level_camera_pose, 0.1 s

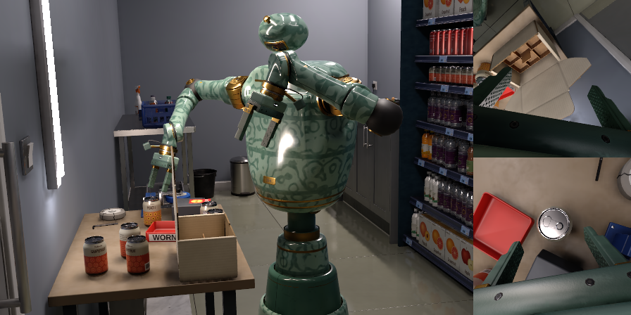R -308 470 2057, -30 93 -23, -62 0 79, 88. L 36 224 1508, -42 91 -3, -59 -29 -76, 110. Base. Camera 1417, -1 18 98, 100 4 0
R423618764470593477438500579088 L509556627458591497441471424110 B500500500

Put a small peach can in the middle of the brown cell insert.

R420624763470593477438500579088
